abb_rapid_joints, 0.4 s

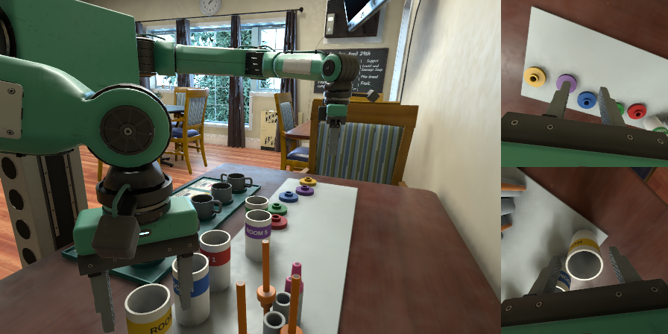R joints 82 56 -96 98 -96 78 -93, 589 -337 80, 0 1 -100, -70 -72 0, 71. L joints 89 35 -93 74 90 -86 -133, 716 251 158, 0 0 -100, 15 -99 0, 42. Torso joints 602. Base. Camera 791 -539 326, -36 89 -28, 93 38 2
T_ROB_R: MoveAbsJ [82.2,56.1,-95.9,98.3,-95.8,78.1,-92.7], vmax, fine, tool0;
T_ROB_R: g_MoveTo 70.7;
T_ROB_L: MoveAbsJ [88.8,35.2,-93.0,73.5,89.8,-86.0,-132.9], vmax, fine, tool0;
T_ROB_L: g_MoveTo 41.6;
Set_torso [602.1];
Set_base [0.0,0.0,0.0];

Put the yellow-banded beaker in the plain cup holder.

T_ROB_R: MoveAbsJ [81.5,56.0,-96.2,98.5,-97.0,77.0,-92.2], vmax, fine, tool0;
T_ROB_R: g_MoveTo 42.7;
